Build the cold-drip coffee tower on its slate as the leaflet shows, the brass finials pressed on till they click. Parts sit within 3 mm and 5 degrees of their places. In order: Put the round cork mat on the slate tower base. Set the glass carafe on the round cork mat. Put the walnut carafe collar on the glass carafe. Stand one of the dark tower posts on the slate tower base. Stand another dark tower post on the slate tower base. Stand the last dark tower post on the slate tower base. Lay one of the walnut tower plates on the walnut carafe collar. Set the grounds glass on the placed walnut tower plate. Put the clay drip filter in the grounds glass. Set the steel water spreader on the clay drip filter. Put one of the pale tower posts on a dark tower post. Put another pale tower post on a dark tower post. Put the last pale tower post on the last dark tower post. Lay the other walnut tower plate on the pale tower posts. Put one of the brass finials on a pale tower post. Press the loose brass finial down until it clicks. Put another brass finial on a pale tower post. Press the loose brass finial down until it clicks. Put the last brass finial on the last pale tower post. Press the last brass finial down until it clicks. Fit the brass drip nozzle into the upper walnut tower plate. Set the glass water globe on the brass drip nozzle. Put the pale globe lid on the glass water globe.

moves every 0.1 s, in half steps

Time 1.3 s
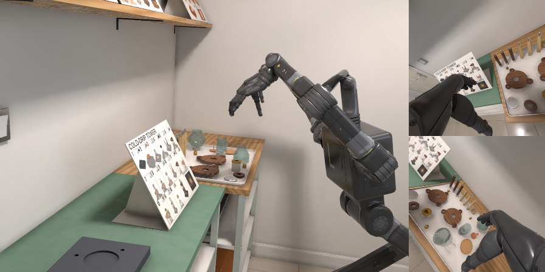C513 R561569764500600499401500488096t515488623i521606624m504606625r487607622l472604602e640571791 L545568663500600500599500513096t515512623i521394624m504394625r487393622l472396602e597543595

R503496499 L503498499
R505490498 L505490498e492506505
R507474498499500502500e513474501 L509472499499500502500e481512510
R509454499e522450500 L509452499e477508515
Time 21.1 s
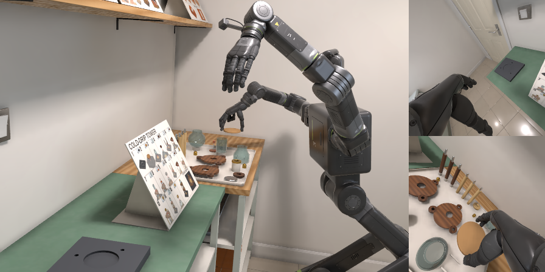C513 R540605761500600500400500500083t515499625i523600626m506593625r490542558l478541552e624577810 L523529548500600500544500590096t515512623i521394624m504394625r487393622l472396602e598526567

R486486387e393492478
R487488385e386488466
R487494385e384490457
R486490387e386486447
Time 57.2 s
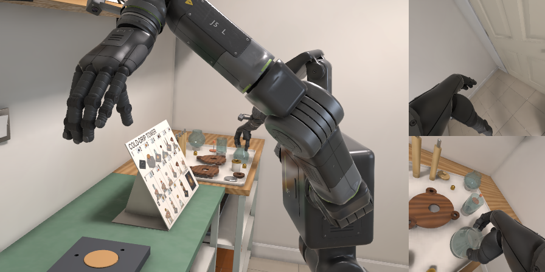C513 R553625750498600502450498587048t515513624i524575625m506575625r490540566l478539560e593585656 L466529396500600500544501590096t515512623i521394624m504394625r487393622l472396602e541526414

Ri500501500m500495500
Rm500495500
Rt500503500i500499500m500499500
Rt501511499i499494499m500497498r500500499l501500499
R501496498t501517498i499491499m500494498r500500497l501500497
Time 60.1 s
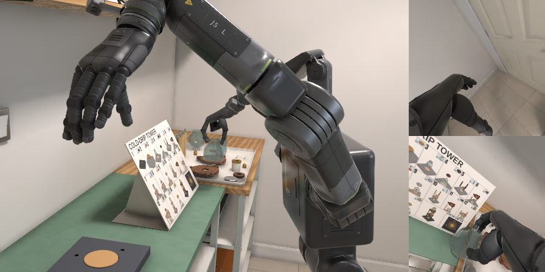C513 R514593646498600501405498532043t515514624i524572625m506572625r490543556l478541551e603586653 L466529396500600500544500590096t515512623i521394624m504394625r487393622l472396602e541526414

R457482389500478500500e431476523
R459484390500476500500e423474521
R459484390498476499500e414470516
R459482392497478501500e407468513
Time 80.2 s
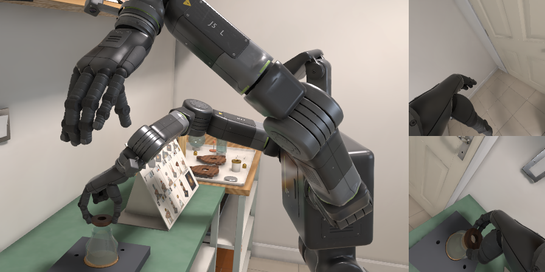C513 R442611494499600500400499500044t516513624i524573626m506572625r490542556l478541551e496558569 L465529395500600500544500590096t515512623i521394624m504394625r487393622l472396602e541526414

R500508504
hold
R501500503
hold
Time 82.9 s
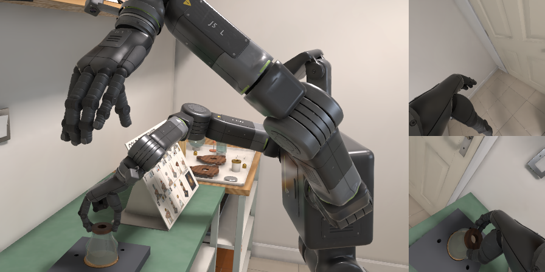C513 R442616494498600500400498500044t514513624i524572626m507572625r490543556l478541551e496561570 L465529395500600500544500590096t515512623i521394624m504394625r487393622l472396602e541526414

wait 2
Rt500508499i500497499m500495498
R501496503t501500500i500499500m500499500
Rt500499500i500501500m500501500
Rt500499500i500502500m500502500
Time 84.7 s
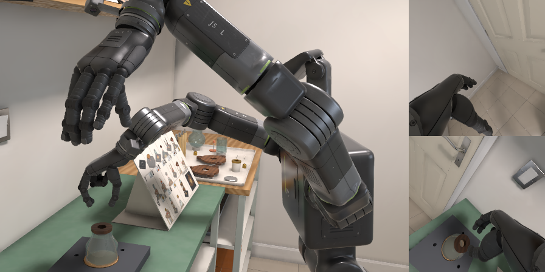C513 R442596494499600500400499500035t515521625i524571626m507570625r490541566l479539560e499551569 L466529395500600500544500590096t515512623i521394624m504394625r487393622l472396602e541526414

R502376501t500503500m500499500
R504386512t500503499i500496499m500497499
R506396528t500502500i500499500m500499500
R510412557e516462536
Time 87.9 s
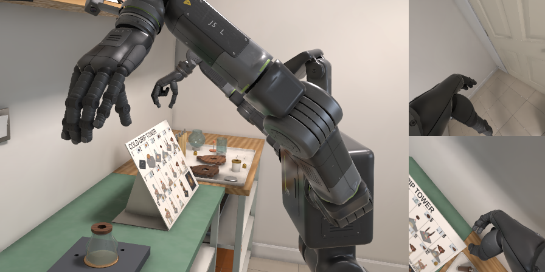C513 R465563662497600499401497489030t515524625i524569626m507569625r490541566l479539560e551562653 L465529396500600500544500590096t515512623i521394624m504394625r487393622l472396602e541526414

R518516614502498501500
R517532605502498501500
R515548598
R512570573
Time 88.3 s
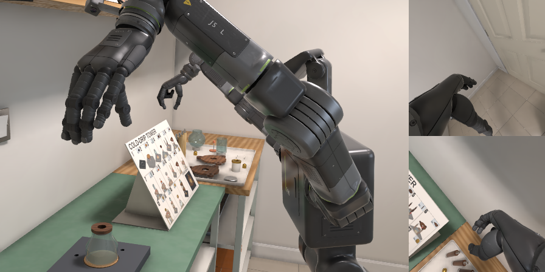C513 R469570685497600499401496488030t515524625i524569626m507569625r490541566l479539560e548561652 L465529396500600500544500590096t515512623i521394624m504394625r487393622l472396602e541526414

R508588540
R506598513
R504598501
R503578497
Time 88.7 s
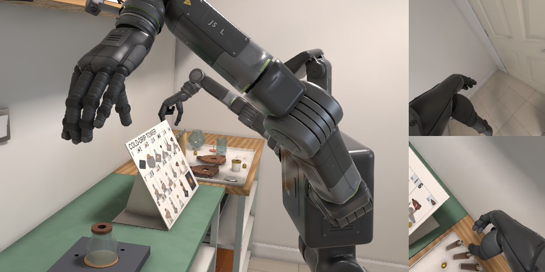C513 R469590690497600500401497488030t515524625i524569626m507569625r490541566l479539560e554570655 L465529396500600500544500590096t515512623i521394624m504394625r487393622l472396602e541526414

R501556496500498500500
R501532496
R501516498
R503504499
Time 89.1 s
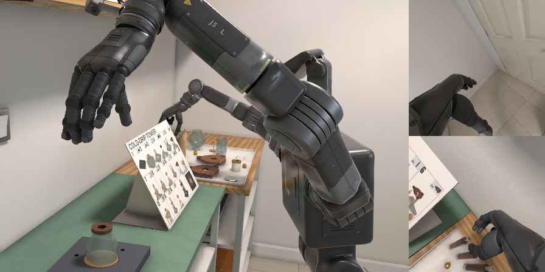C513 R469599690497600500401497487030t515524625i524569626m507569625r490541566l479539560e557573656 L465529396500600500544500590096t515512623i521394624m504394625r487393622l472396602e541526414

hold
hold
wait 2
R501496496
R500496494
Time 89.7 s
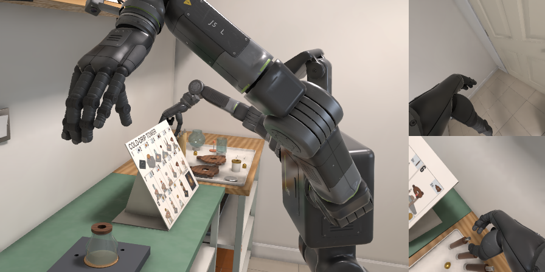C513 R470599690497600500401497487030t515524625i524569626m507569625r490541566l479539560e557573656 L465529396500600500544500590096t515512623i521394624m504394625r487393622l472396602e541526414

R503496493
hold
hold
R501496498
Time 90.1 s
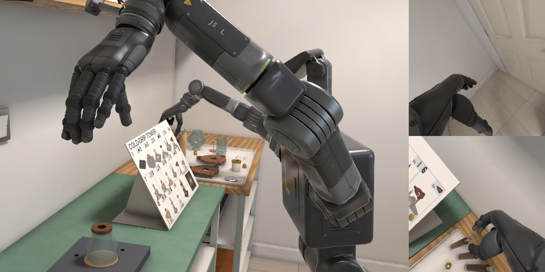C513 R470599690497600500401497487030t515524625i524569626m507569625r490541566l479539560e557573656 L465529396500600500544500590096t515512623i521394624m504394625r487393622l472396602e541526414

hold
hold
hold
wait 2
R503504499
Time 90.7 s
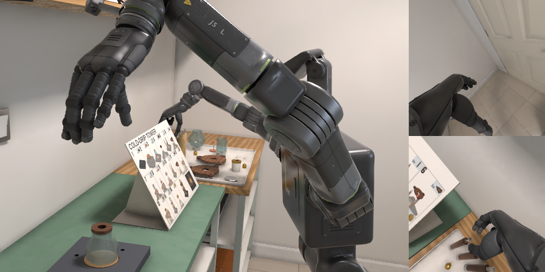C513 R469599690497600500401497487030t515524625i524569626m507569625r490541566l479539560e557573656 L465529396500600500544500590096t515512623i521394624m504394625r487393622l472396602e541526414

R503514499
R503528497
R501536496499502502500
R501538496
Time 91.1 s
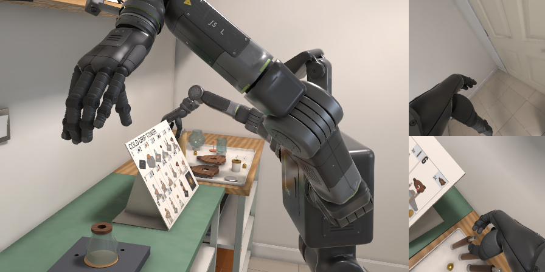C513 R469606689496600499401496488030t515524625i524569626m507569625r490541566l479539560e559574657 L465529396500600500544500590096t515512623i521394624m504394625r487393622l472396602e541526414

R503534499
R503528499
R501520498t500504500i500496500m500498500
R501512496t500506500i500494500m500495500
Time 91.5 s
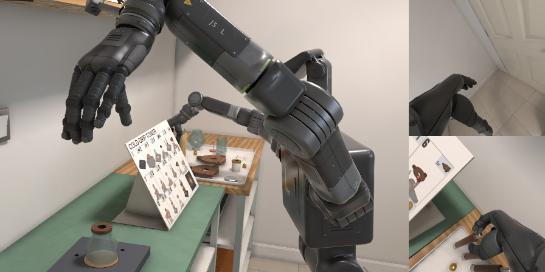C513 R469612689496600499401496488027t515526625i524567626m507568625r490541566l479539560e561576657 L465529396500600500544500590096t515512623i521394624m504394625r487393622l472396602e541526414

R501506496t500506500i500494500
Rt500505500i500494500m500495500
R503498499t500505500i500494500m500495500
Rt500505500i500494500
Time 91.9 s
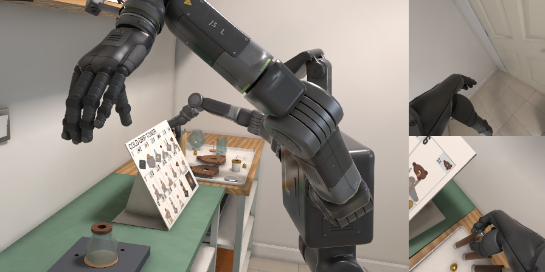C513 R469613689496600499401496488015t515531625i524561626m507562625r490541566l479539560e561576657 L465529396500600500544500590096t515512623i521394624m504394625r487393622l472396602e541526414

Rt500500499i500499499m500495500
Rt501506498i499496498m500498499
Rt501514496i498492498m499496498r500500498l500500498
Rt502522493i498489497m499493496r500500497
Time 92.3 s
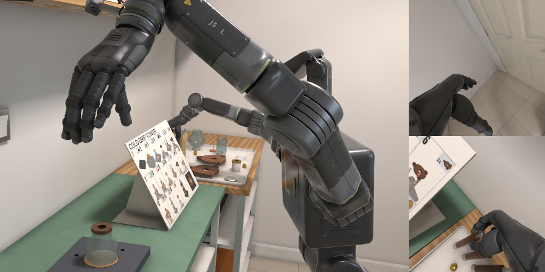C513 R469613689496600499401496488013t515533624i524559626m506561625r490541565l479539558e561576657 L465529396500600500544500590096t515512623i521394624m504394625r487393622l472396602e541526414

Rt502517495i498491497m499494497r500500497l501500497
Rr500500497
R503490499i498491497m500493497r500500497l501501497
R503478499t503517494r500500497
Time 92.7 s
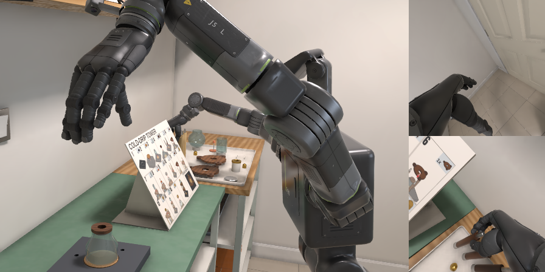C513 R470612690496600499401496488012t514533624i524559626m506560625r490540561l479540555e561576657 L465529396500600500544500590096t515512623i521394624m504394625r487393622l472396602e541526414

R501462498r500500497l500500498
R501446496t502518494r500501497l500500498
R501426496i498490496l500500498
R501406498i498489496r500501498l500501498
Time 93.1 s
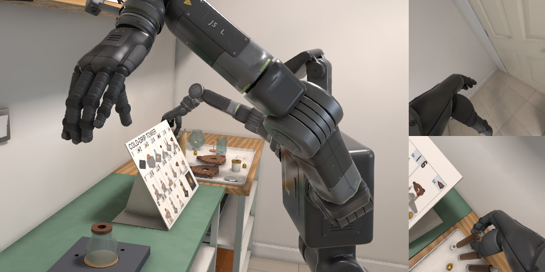C513 R469600689496600499401496488012t514533624i524559626m506561625r490541558l479540553e559574657 L465529396500600500544500590096t515512623i521394624m504394625r487393622l472396602e541526414

R501392498t503518494m500492497r500501498
R501384498t503520493m500491496l500501499
R506384490t503521492i497488496r500501499l500501499
R513392477
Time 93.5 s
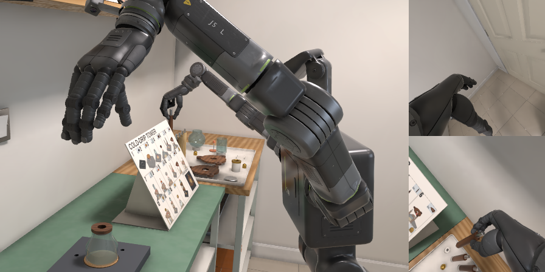C513 R470578688496600499401496488011t514534624i524559626m506561625r490542556l478541551e550567654 L465529396500600500544500590096t515512623i521394624m504394625r487393622l472396602e541526414

R527408457
R542430431r499501499e538500513
R556450412e558518521
R560466401e561524520
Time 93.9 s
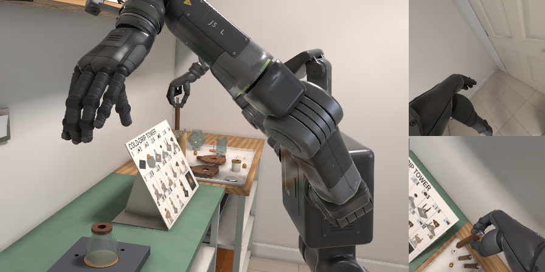C513 R479565674496600500401496488011t514534624i524559626m506561625r490543556l478542551e556566655 L466529396500600500544500590096t515512623i521394624m504394625r487393622l472396602e541526414

R561478399
R560486397
R562490395
R562494395
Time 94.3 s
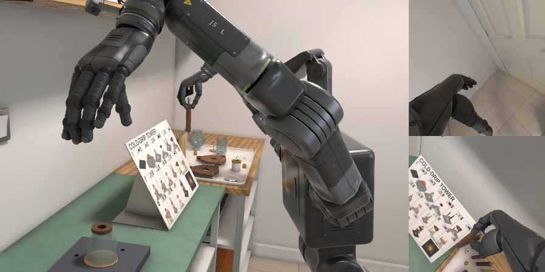C513 R491562654495600501401496488011t514534624i524559626m506561625r489543556l478542551e567572658 L466529396500600500544500590096t515512623i521394624m504394625r487393622l472396602e541526414

R560494395
R559496392
R555496391
R547498390
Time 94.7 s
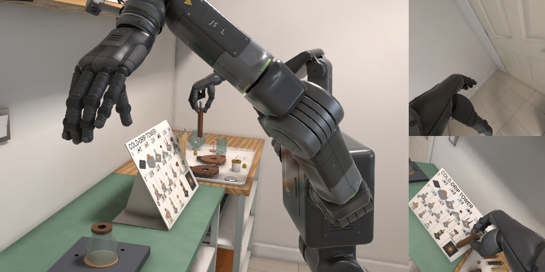C513 R502562633495600501401495489011t514534624i524559626m506561625r489543556l478542551e572574658 L466529396500600500544500590096t515512623i521394624m504394625r487393622l472396602e541526414

R537498388
R529500382
R518502382
R506504380e447462488
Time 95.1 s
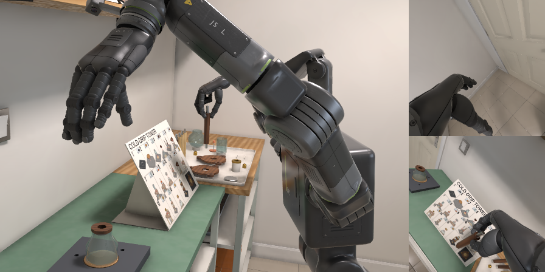C513 R507562610495600500401495488011t514534624i524559626m506561625r489543556l478542551e567571658 L466529396500600500544500590096t515512623i521394624m504394625r487393622l472396602e541526414

R495504380499498497500e437450484
R486504381e425446477
R476508385e418444468
R466510390
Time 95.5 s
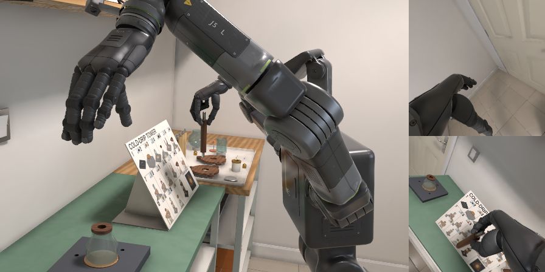C513 R503564586496600500401496488011t514534624i524559626m506561625r489543556l478542551e552560653 L466529396500600500544500590096t515512623i521394624m504394625r487393622l472396602e541526414

R459510392
R455510396
R450510397
R449510399e422460431
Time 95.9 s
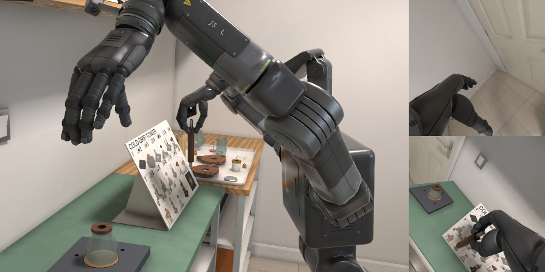C513 R493566564497600500401497488011t514534624i524559626m506561625r489543556l478542551e534550641 L465529396500600500544500590096t515512623i521394624m504394625r487393622l472396602e541526414

R450512397e427462424
R451510399t504521493m499490495e432468420
R450510397
R449510399
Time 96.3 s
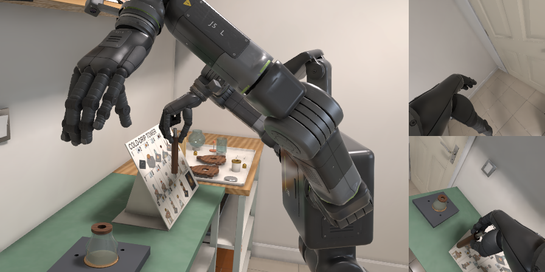C513 R482569543497600500401497488011t515533624i524559626m506560625r489543556l478542551e519544624 L465529395500600500544500590096t515512623i521394624m504394625r487393622l472396602e541526414

R447510398
R449510401
R449510401e458490404
R449508401e466492405
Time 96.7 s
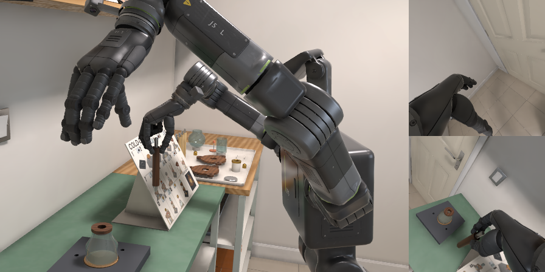C513 R471572521497600500401497488011t515533624i524559626m506560624r489543556l478542551e508541605 L465529395500600500544500590096t515512623i521394624m504394625r487393622l472396602e541526414

R449510401e471496403
R449512401
R448514402
R448518402
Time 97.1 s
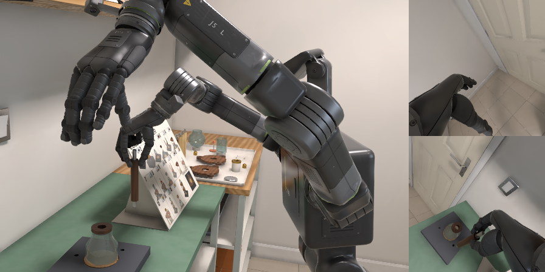C513 R460575500498600500401498488011t515533624i524559626m506560624r489543556l478542551e502542583 L465529395500600500544500590096t515512623i521394624m504394625r487393622l472396602e541526414

R449526405499500504500
R452536408
R458552421e498530407
R466570439e498536433
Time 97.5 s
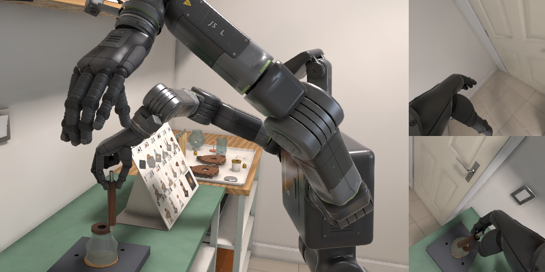C513 R451585482497600500401497488011t515533624i524559626m506560624r489543556l478542551e501547563 L465529395500600500544500590096t515512623i521394624m504394625r487393622l472396602e541526414

R478582462
R491588486
R497576501
R500554506
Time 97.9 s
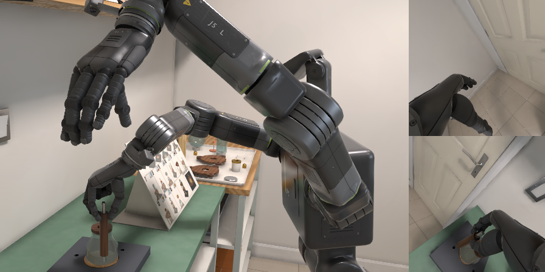C513 R448602478496600500401496488011t515533624i524559626m506560624r489543556l478542551e499556558 L465529395500600500544500590096t515512623i521394624m504394625r487393622l472396602e541526414

R503534503
R504518501
Rt503521492i498487495m500491496
R501500503
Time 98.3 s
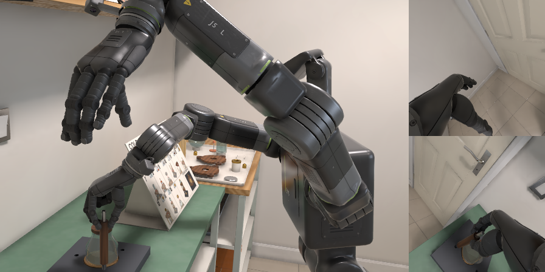C513 R448605478496600500401496488011t515533624i524559626m506560624r489543556l478542551e498559559 L466529395500600500544500590096t515512623i521394624m504394625r487393622l472396602e541526414

hold
hold
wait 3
R503498508
hold
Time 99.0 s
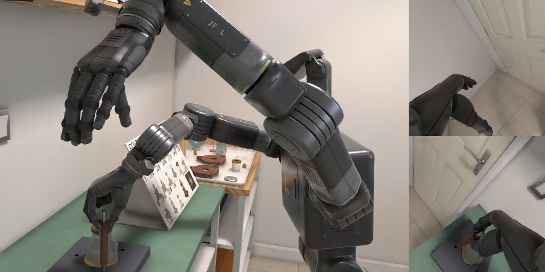C513 R448606478496600500401496488011t515533624i525558626m506560624r489543556l478542551e498559559 L465529395500600500544500590096t515512623i521394624m504394625r487393622l472396602e541526414

hold
hold
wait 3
R502498501
R503500499
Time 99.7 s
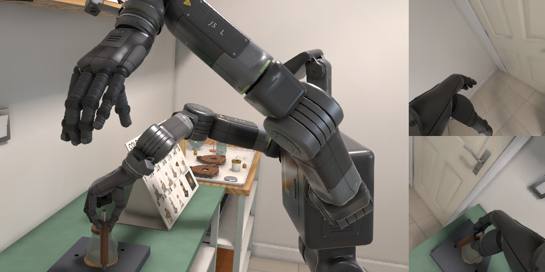C513 R448606478496600500401496488011t515533624i525558626m506560624r489543556l478542551e498559559 L465529395500600500544500590096t515512623i521394624m504394625r487393622l472396602e541526414

R503502497
R503504497
R503504497
R504504500e498518495
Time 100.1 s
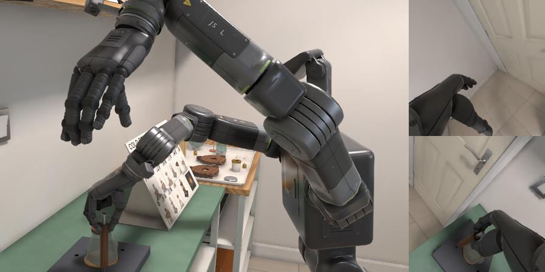C513 R449607477496600500401496488011t515533624i525558626m506560624r489543556l478542551e498560558 L465529395500600500544500590096t515512623i521394624m504394625r487393622l472396602e541526414

R504504501e496522494
R503506503
R501508503
R501510503
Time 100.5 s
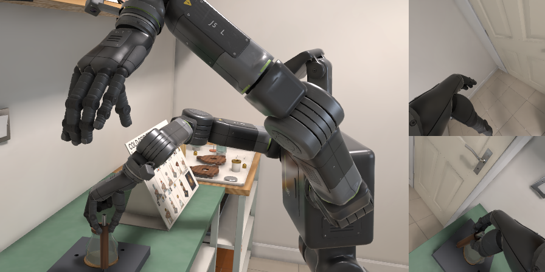C513 R449608478496600499401496488011t514533624i525558626m506560624r489543556l478542551e497562558 L466529395500600500544500590096t515512623i521394624m504394625r487393622l472396602e541526414

R501498503
hold
hold
R504498501
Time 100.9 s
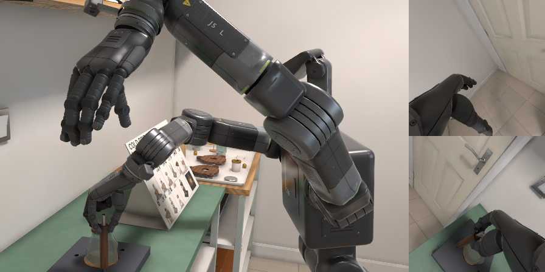C513 R449608478496600500401496488011t514533624i525558626m506560624r489543556l478542551e497562558 L465529395500600500544500590096t515512623i521394624m504394625r487393622l472396602e541526414

hold
hold
R501492503
R501486503
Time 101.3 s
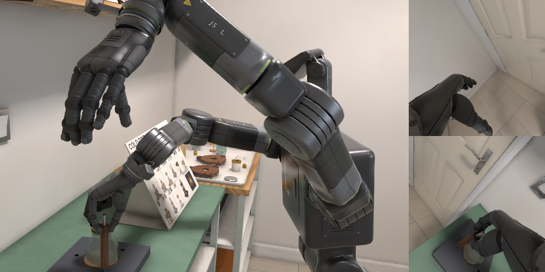C513 R449607478496600500401496488011t514533624i525558626m506560625r489543556l478542551e497562558 L465529395500600500544500590096t515512623i521394624m504394625r487393622l472396602e541526414

R503484503
R503488503
hold
hold
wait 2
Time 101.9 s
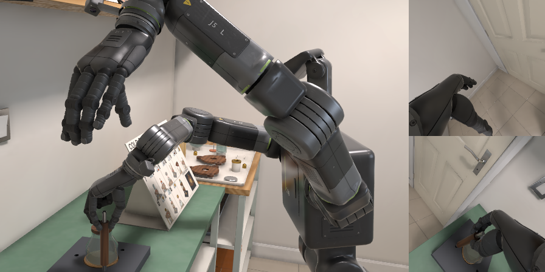C513 R449606478496600500401496488011t514533624i525558626m506560625r489543556l478542551e497561558 L465529395500600500544500590096t515512623i521394624m504394625r487393622l472396602e541526414

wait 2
Rt505521493i496487495m500492497
R502502501
R502506501
R503508503
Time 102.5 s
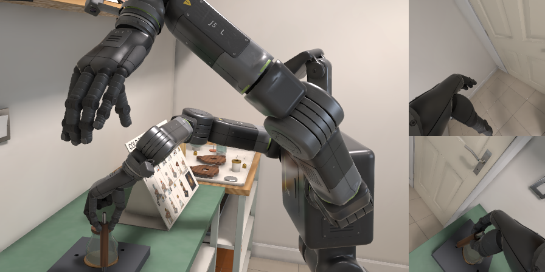C513 R449607478496600500401496488011t515533624i524559626m507560625r489543556l478542551e497562558 L465529395500600500544500590096t515512623i521394624m504394625r487393622l472396602e541526414

R503506503
R503506503
R501506503
R501508503
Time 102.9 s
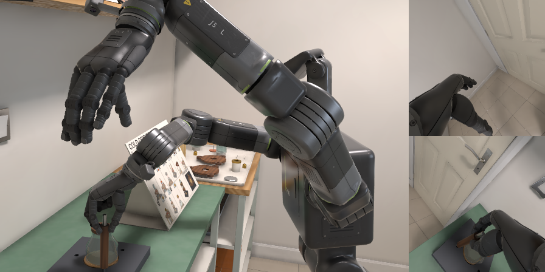C513 R449608478496600499401496488011t515533625i524559626m507560625r489543556l478542551e497563559 L466529395500600500544500590096t515512623i521394624m504394625r487393622l472396602e541526414

R501514503
R501498503
hold
Rt502522492i498487495
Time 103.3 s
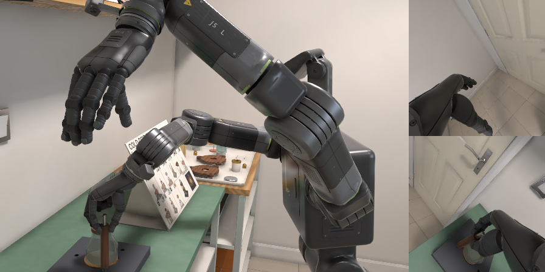C513 R449608478496600500401496488011t516533625i523558626m507560625r489543556l478542551e497563558 L465529395500600500544500590096t515512623i521394624m504394625r487393622l472396602e541526414

R504498501
hold
hold
hold
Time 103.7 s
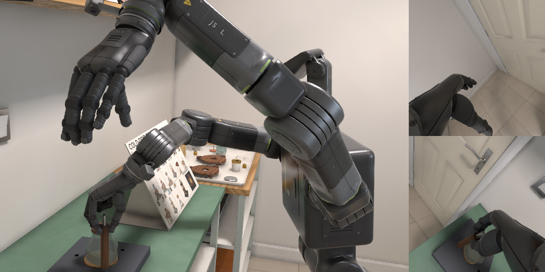C513 R449608478496600500401496488011t515533624i524558626m507560625r489543556l478542551e497563558 L466529395500600500544500590096t515512623i521394624m504394625r487393622l472396602e541526414

R501500503
R501502503
R503504503
R503504503
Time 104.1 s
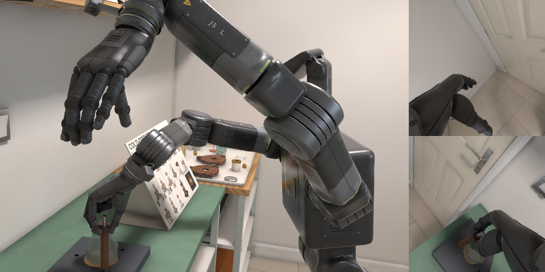C513 R449609478496600500401496488011t515533624i524558626m507560625r489543556l478542551e497563559 L465529395500600500544500590096t515512623i521394624m504394625r487393622l472396602e541526414

R503504503
R501504503
R501506503
R502506501
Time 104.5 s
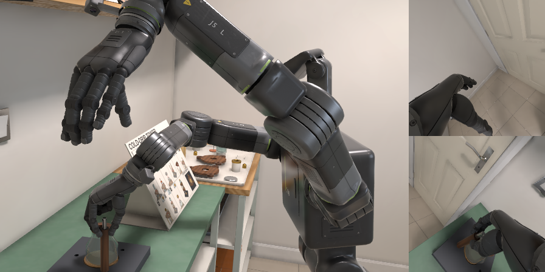C513 R449610478496600500401496488011t515533624i524558626m507560625r489543556l478542551e497564559 L465529395500600500544500590096t515512623i521394624m504394625r487393622l472396602e541526414

R502506501
R501504503
R503502503
R503502503
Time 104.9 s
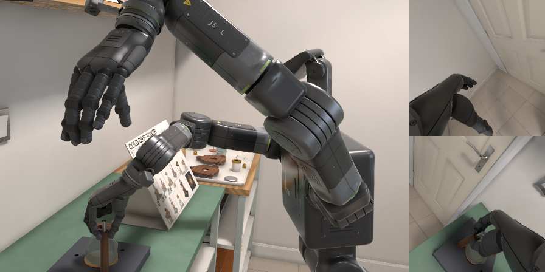C513 R449612478496600500401496488011t515533624i524558626m507560625r489543556l478542551e497565559 L465529395500600500544500590096t515512623i521394624m504394625r487393622l472396602e541526414

hold
hold
hold
R502496501t502512496i498493497m499495498
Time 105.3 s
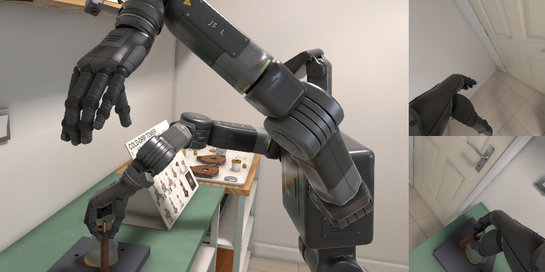C513 R449612478496600500401496488011t515533624i524558626m507560625r489543556l478542551e497565559 L465529395500600500544500590096t515512623i521394624m504394625r487393622l472396602e541526414

R502494501t500501500i500499500m500499500
Rt500499500i500501500m500501500
Rt500499500i500502500m501502500
R503496503t500499500i500502500m500502500
